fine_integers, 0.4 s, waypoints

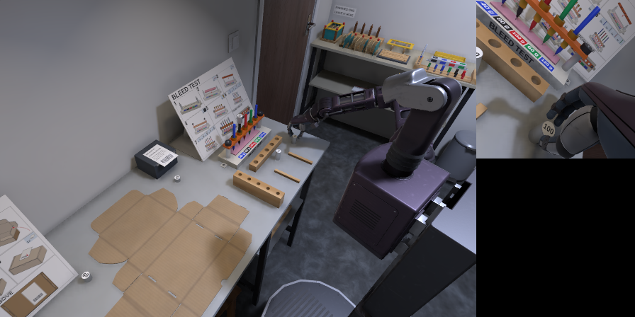R 531 -288 46, 0 0 -100, 96 27 0, 22, tips 13 22 105, 20 57 105, 5 56 106, -8 34 56, -18 33 50. Base. Camera -58 574 843, 54 -49 -69, -65 -76 3
53050,-28848,4580,18914,25049,25,2155,1302,2225,10470,2032,5668,10526,487,5611,10579,-806,3385,5558,-1788,3311,5006,0,0,0

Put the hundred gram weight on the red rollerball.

53027,-28820,3832,18921,25047,35,271,1256,2492,10474,2032,5059,10527,537,5336,10492,-806,3385,5564,-1774,3320,5008,0,-2,0
